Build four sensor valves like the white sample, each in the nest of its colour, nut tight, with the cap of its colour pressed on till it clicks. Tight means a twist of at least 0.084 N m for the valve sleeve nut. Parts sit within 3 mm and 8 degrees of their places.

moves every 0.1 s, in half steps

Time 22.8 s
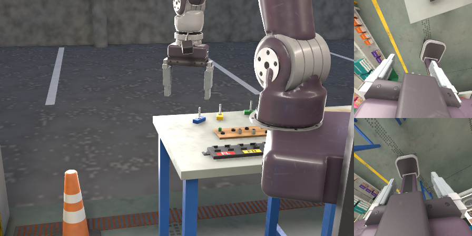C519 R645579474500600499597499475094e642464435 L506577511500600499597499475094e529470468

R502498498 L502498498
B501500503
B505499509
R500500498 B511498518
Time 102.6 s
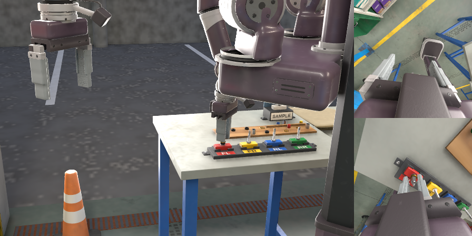C519 R539629569500600500541500591024e524504578 L446555442501600500554499584094e494449451

R502498500502382498500
R502498500500382500500
R502498500500380500500e496502506 Le500500500
R502500500500382500500
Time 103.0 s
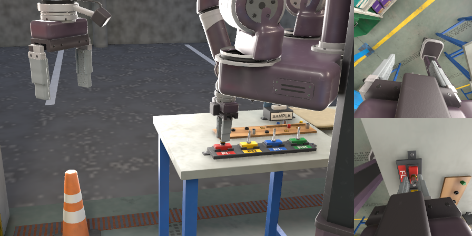C519 R539629569500600500456500590024e524504578 L446555442501600500554499584094e494449451

R502500500502382500500
R502498500502382500500
R502498500502382500500
R502500500500384500500
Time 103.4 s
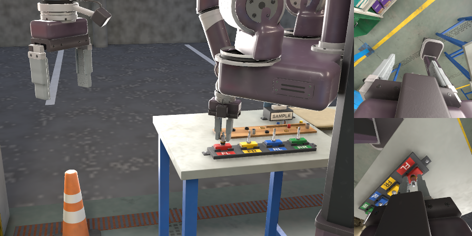C519 R538629569500600500403500525024e523504578 L446555442501600500554499584094e494449451

R502500500500390500500
R502498502500430500500
R502498502502472500500
hold
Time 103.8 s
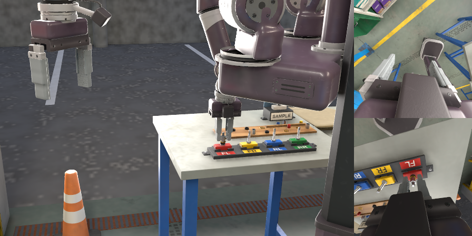C519 R539629569500600500402500482024e523504578 L446555443501600500554499584094e494449451

R502498500500502500500
hold
R502500500
R502500500500500500476
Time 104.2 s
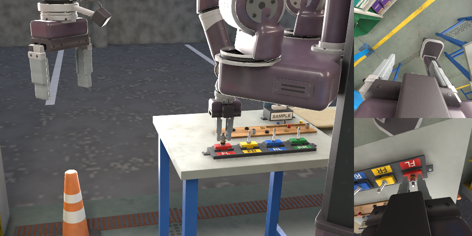C519 R539629569500600500401500483020e523504578 L446555442501600500554499584094e494449451

hold
R502498500
hold
R502498500500508500500
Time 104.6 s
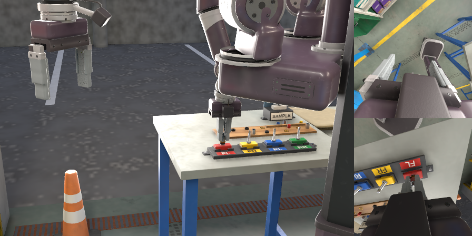C519 R539629569500600500401500484012e523504578 L446555442501600500554499584094e494449451

R502500500500548500500
R502500500500592502500
R502500500500614502500
R504500502500618500500
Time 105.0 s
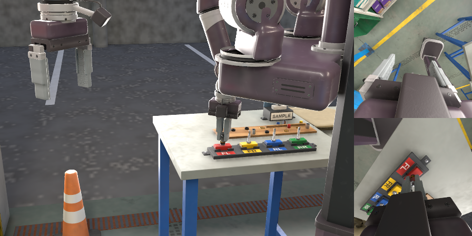C519 R538629569500600500412500548012e524504578 L446555442501600500554499584094e494449451

R504500502498618500500
R502500500500616502500
R502500500500618500500
R502500500498618500500e494502504 Le502500500
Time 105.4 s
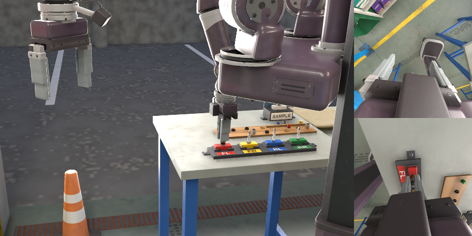C519 R538629569501600500480500598012e524504578 L446555442501600500554499584094e494449451

R504500500498618502500
R504500500500616502500
R504500500500618502500
R502500498500618500500
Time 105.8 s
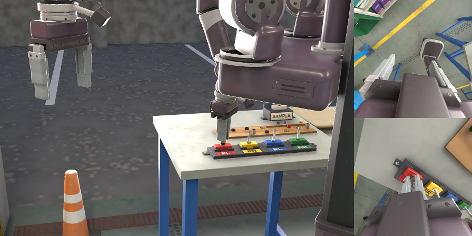C519 R539629569500600500562500579012e523504578 L446555442501600500554499584094e495449451

R502500498498616500500
R502500500498618502500
R502500500498618502500
R502498498500618502500
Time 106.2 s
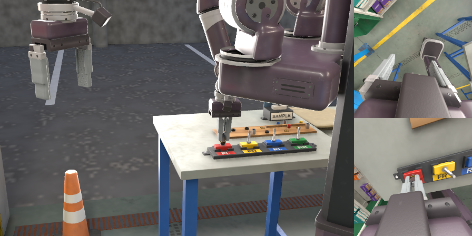C519 R539629569500600500600500504012e524504578 L446555443501600500554499584094e495449451

R502498498500618502500
R502500498500620502500
R502500500498618500500
R502498500498618500500
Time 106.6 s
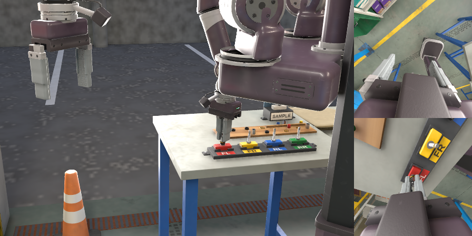C519 R539629569501600500567499426012e524504578 L446555442501600500554499584094e495449451

R502498500500618502500
R502500500500618502500
R502500500500618502500e494502502
R500498500500610500500
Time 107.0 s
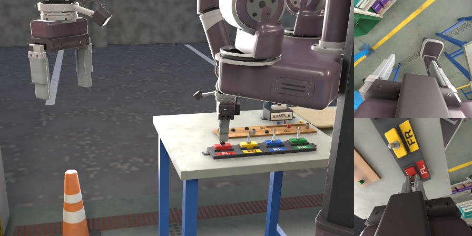C519 R539629569500600500487500401012e524504579 L446555442501600500554499584094e494448451

R500498500500568500500
R502500500500526500500
hold
hold
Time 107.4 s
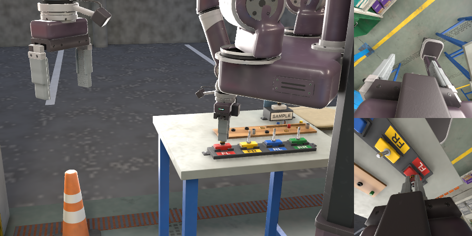C519 R539629569501600500467500406012e523504579 L446555442501600500554499584094e494448451

R502498500500498502512
hold
R502498500500500500500
hold
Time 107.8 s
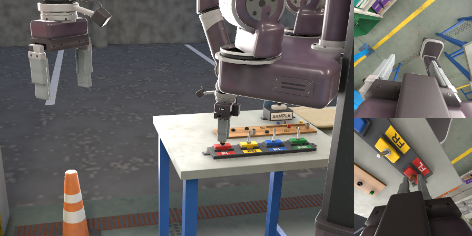C519 R539629569500600500467500406024e523504579 L446555442501600500554499584094e494448451

R502500500500492500500
R502500500500452500500
R502498500500408500500
R502498500500386500500
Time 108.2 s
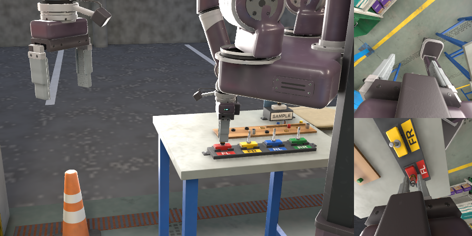C519 R539629569500600500511500401024e523504578 L446555442501600500554499584094e494448451

R502498500500382500500
R502500500500382500500
R502500500500380500500
R502498500500380500500
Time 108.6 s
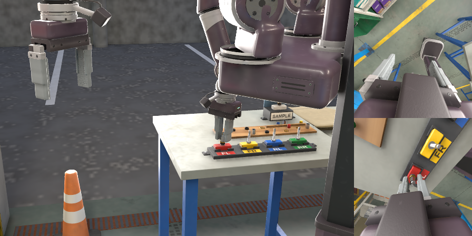C519 R539629569500600500584500445024e524504578 L446555442501600500554499584094e494448451

R502498500502382500500
R502498500502384500500
R502498500500382500500
R502500500500382498500
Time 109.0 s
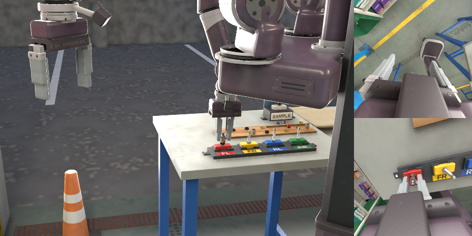C519 R539629569500600500596500529024e524504578 L446555442501600500554499584094e494448451

R502500500500382498500
R502498500500382500500
R502498500500380500500e494502504 Le500502500
R504500500502382500500
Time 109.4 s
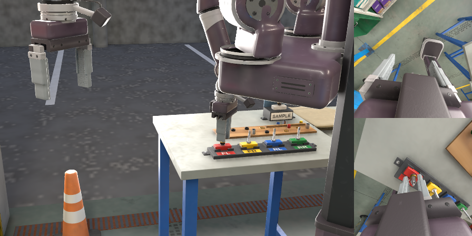C519 R539629569500600500539500592024e524504579 L446556442501600500554499584094e494448451

R502500500502382500500
R502498500500382498500
R502498500500380498500
R502500500500382500500
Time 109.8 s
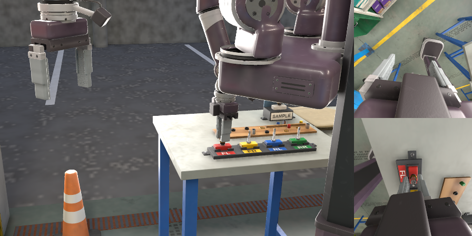C519 R538629569500600500455501589024e523504579 L446555442501600500554499584094e494448451

R504500500502382500500
R502498500502382500500
R502498500500380500500
R502498500500380500500
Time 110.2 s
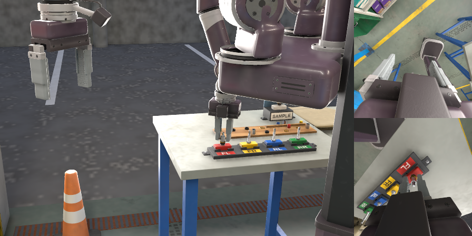C519 R539629569500600500403500523024e523504578 L446555442501600500554499584094e494448451

R502500500500392500500
R502500500500430500500
R502498500500474500500
hold
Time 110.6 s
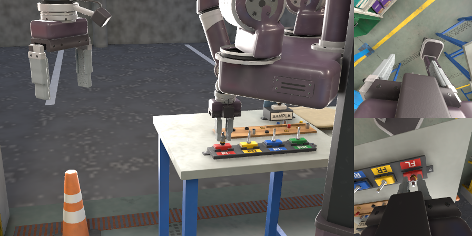C519 R538629569500600500402500481024e524504578 L446555442501600500554499584094e494448451

hold
R502500500500500500476
hold
hold
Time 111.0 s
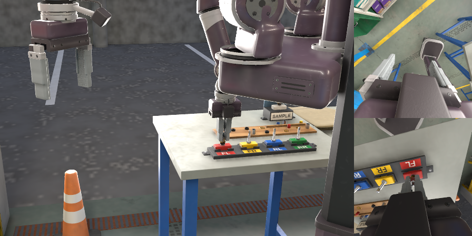C519 R539629569500600499402500481012e524504578 L446555442501600500554499584094e494448451

hold
R502500502500510500500
R504500502500550500500
R504500502502592500500
